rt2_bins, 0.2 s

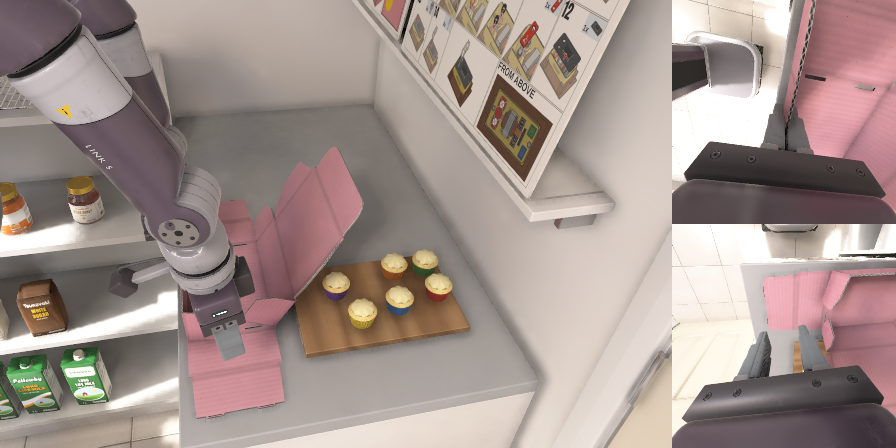R 444 -145 136, 11 10 -99, -16 98 8, 40. L 381 123 29, 1 1 -100, 100 1 1, 7. Base. Camera 453 -611 683, 20 75 -63, 97 -23 4

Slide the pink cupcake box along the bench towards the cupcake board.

0 128 128 128 128 128 128 147 128 96 128 128 128 130 255 128 128 128
